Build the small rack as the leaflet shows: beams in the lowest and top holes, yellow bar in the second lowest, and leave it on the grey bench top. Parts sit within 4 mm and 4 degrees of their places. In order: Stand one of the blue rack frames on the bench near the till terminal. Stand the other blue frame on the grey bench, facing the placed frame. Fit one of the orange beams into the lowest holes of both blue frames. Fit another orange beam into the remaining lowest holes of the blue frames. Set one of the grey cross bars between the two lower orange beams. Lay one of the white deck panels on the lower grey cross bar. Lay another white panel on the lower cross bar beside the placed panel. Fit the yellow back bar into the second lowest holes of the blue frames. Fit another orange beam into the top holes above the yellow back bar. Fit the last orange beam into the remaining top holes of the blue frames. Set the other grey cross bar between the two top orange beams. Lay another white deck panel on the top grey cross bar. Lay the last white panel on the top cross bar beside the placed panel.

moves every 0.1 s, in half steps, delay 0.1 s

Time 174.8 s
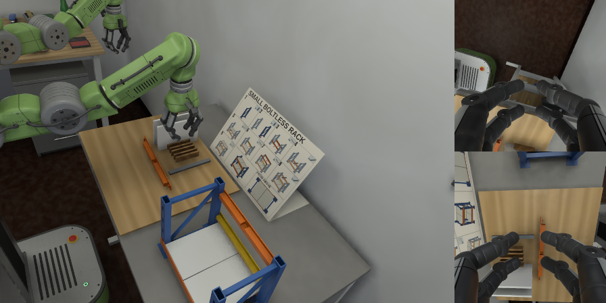C541 R487651434505600503415505448026t518479646i518521647m482521646r482479646e419618401 L401658574500600500567500575014t518515647i518485647m482485647r482515646e362623513

R470546536
R465562541500502502500
R458576543499504504500e477544509
R456582545
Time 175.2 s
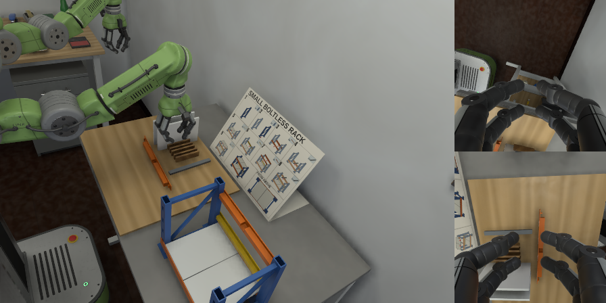C541 R480662443504600502415504448026t518479646i518521647m482521646r482479646e417625403 L400659575500600500566500575014t518515647i518485647m482485647r482515646e362624513

R453586546499502504500
R451584545499502504500
R453584548500502502500
R453584546501502502500
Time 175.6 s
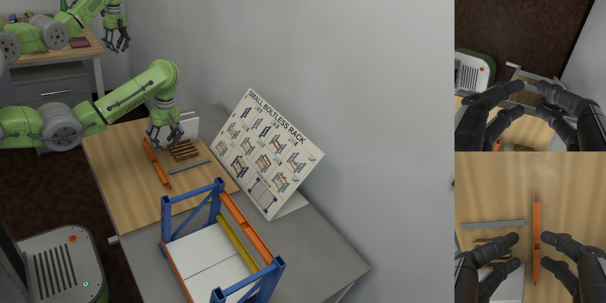C541 R470681453501600500414501450026t518479646i518521647m482521646r482479646e412635405 L400658575500600500567500575014t518515647i518485647m482485647r482515646e362624513

R459578541501502502500
R466570535
R475560525
R483550516
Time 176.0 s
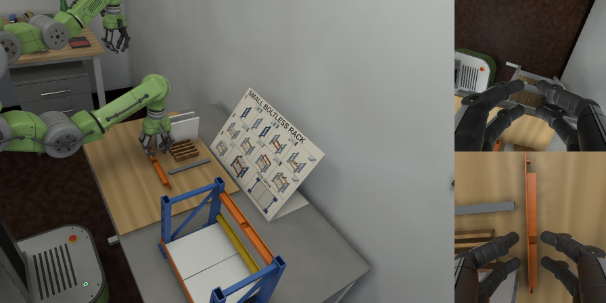C541 R462697462500600500413500451026t518479646i518521647m482521646r482479646e409644407 L400659575500600500567500575014t518515647i518485647m482485647r482515646e362624513

R490536508
R496526501
R499512498
hold
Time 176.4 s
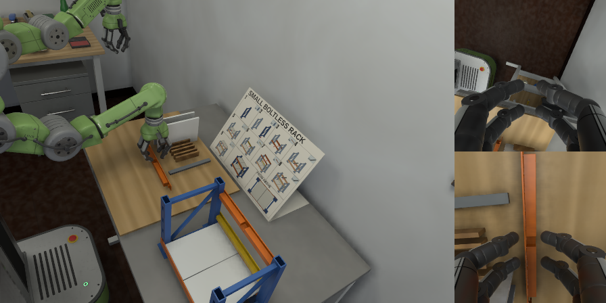C541 R460705464500600500413500451026t518479646i518521647m482521646r482479646e408647407 L400659575500600500567500575014t518515647i518485647m482485647r482515646e362624513

R500498498
hold
R499500498
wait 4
R501498496
hold
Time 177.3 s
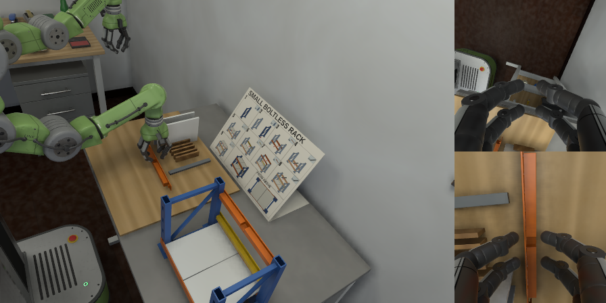C541 R460705464500600500413500451026t518479646i518521647m482521646r482479646e407647407 L400659575500600500567500575014t518515647i518485647m482485647r482515646e362624513

hold
hold
R496512499
R495524503
R496530501
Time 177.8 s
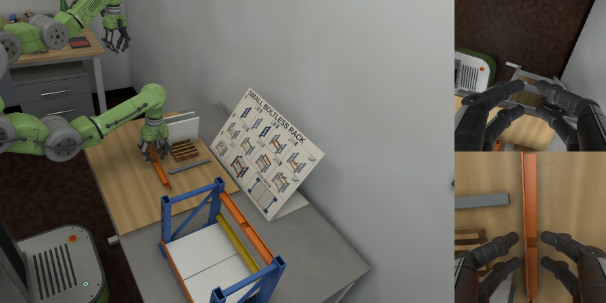C541 R460706464500600500413500451026t518479646i518521647m482521646r482479646e407647407 L400659575500600500567500575014t518515647i518485647m482485647r482515646e362624513

R498528500500502500500
R499526498
R499518498
R500510498
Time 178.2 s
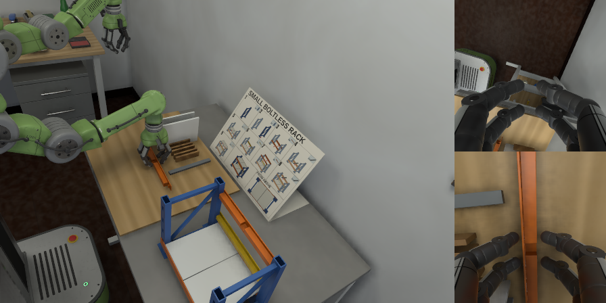C541 R459712464500600500413499451026t518479646i518521647m482521646r482479646e407649407 L400659575500600500567500575014t518515647i518485647m482485647r482515646e362624513

hold
hold
R499498498
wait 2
Rt500503500i500495500m500496500r500504500
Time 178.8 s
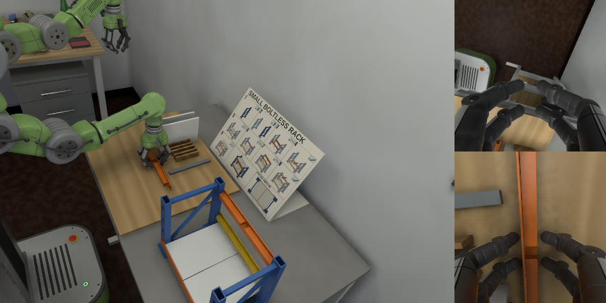C541 R460714464500600500413500451026t518479646i518521647m482521646r482479646e407649407 L400659575500600500567500575014t518515647i518485647m482485647r482515646e362624513

hold
Rt500503500i500495500m500496500r500504500
Rt500503501i500495500m500496500r500504500
Rt500503501i500495500m500496500r500504500
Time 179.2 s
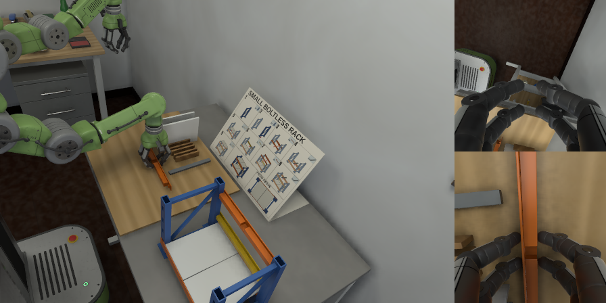C541 R460714464500600500413500451018t518482646i518516647m482517646r482483646e407649407 L400659575500600500567500575014t518515647i518485647m482485647r482515646e362624513

Rt500504500i500499500m500496500r500501500
Rt500504498i500493497m500494498r500506498
Rt500513494i500480491m500481492r500519492
Rt500521489i500468482m500470483r500531483
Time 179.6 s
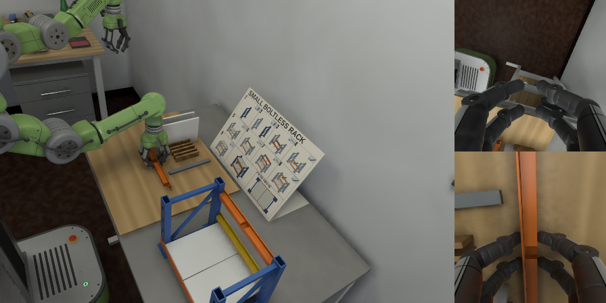C541 R460714464500600500413500451015t518484647i518515647m482515646r482484646e407649407 L400659575500600500567500575014t518515647i518485647m482485647r482515646e362624513

Rt500524488i500465480m500467481r500534481
Ri500466480
hold
Rr500532482
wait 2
R499482498
R499466496
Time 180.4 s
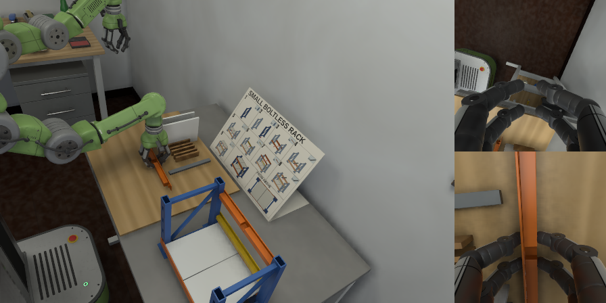C541 R460714464500600500413500451012t518485646i518513646m482514646r482486646e407650407 L400659575500600500567500575014t518515647i518485647m482485647r482515646e362624513

R501448486
R505436470
R513426448500504500500
R518422428500512502500
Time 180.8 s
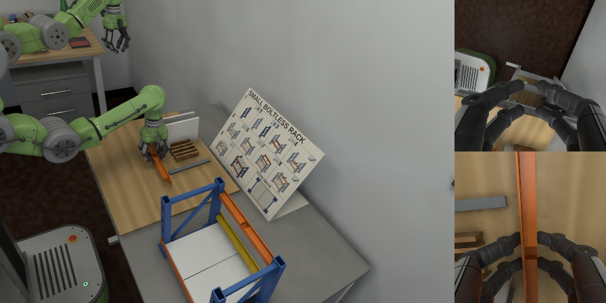C541 R460704462500600500413500451012t518485646i518513646m482514646r482486646e407647405 L400659575500600500567500575014t518515647i518485647m482485647r482515646e362624513

R525424416500526502500
R531426411498540500500
R537428410498552500500
R543430412498560501500
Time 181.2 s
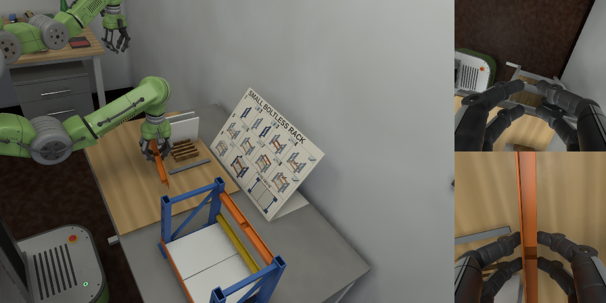C541 R465688445500600501405500467012t518485646i518513646m482514646r482486646e405643399 L400659575500600500567500575014t518515647i518485647m482485647r482515646e362624514

R546434415498564501500
R546438417498564501500
R545440419498566501500
R545444421498566500500
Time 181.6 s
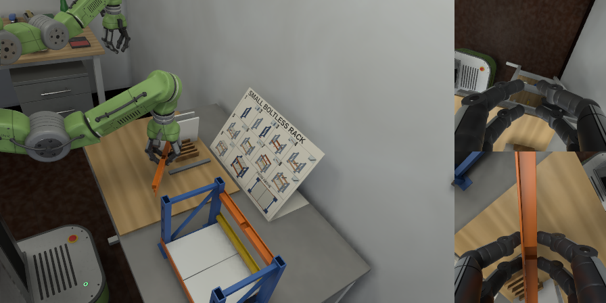C541 R475674428500600501401500512012t518485646i518513646m482514646r482486646e409636396 L400659575500600500567500575014t518515647i518485647m482485647r482515646e362624514

R544446424498566500500
R541452426500566500500
R539456427500566500500
R535462428498564500500
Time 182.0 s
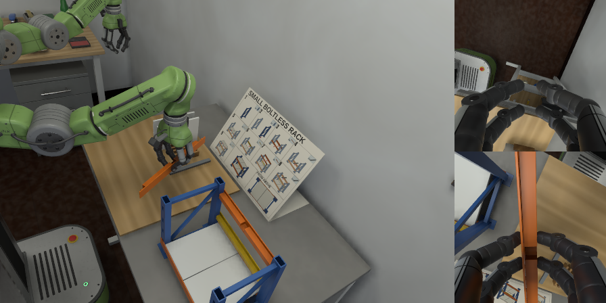C541 R484663412500600501418499557012t518485646i518513646m482514646r482486646e415628393 L400659575500600500567500575014t518515647i518485647m482485647r482515646e362624513

R531466427498564500500
R527470426498564500500
R521474425500564500500
R517478426500566500500
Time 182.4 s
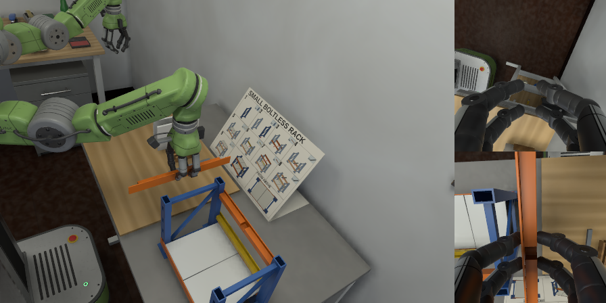C541 R492656397499600500454499589012t518485646i518513646m482514646r482486646e420621389 L400659575500600500567500575014t518515647i518485647m482485647r482515646e362624513

R513484425498566500500
R509486424498564500500
R503490422498564500500
R499490421498564500500
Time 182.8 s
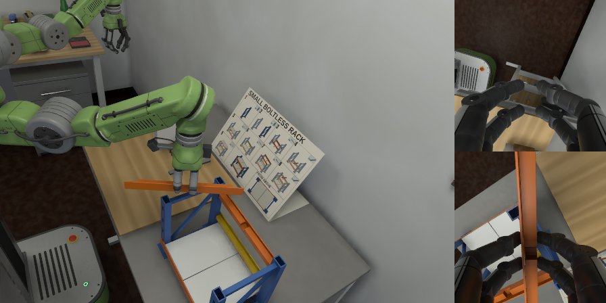C541 R495652381499600500501500600012t518485646i518513646m482514646r482486646e423617384 L400658575500600500567500575014t518515647i518485647m482485647r482515646e362624513

R493494420500564500500
R491496421500564500500
R490504425498560500500
R489512431498554500500
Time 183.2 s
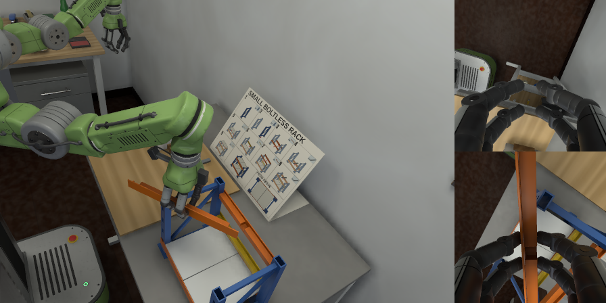C541 R495651364499600501547500588012t518485646i518513646m482514646r482486646e424616378 L400658575500600500567500575014t518515647i518485647m482485647r482515646e362624513

R490518442500548500500
R494524451500542500500
R499534456498538500500e504522484
R502544461498532500500e503522486
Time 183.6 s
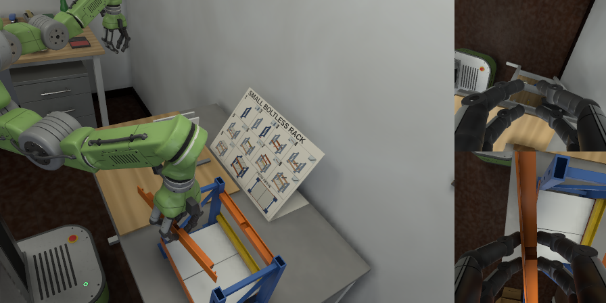C541 R493655351499600501576500565012t518485646i518513646m482514646r482486646e425620373 L400658575500600500567500575014t518515647i518485647m482485647r482515646e362624513

R505550472500520500500
R506552483e505524495
R508540492
R504528499499500498500
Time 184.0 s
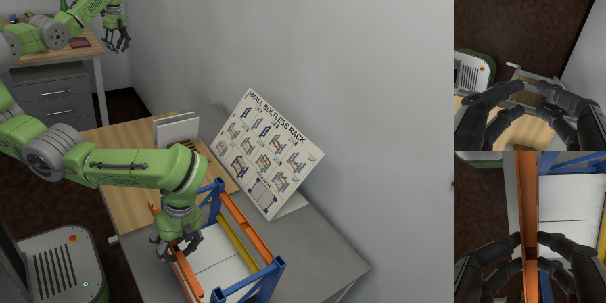C541 R495666345499600501585501553012t518485646i518513646m482514646r482486646e426625371 L400658575500600500567500575014t518515647i518485647m482485647r482515646e362624514

R501512502
hold
R498498500
hold
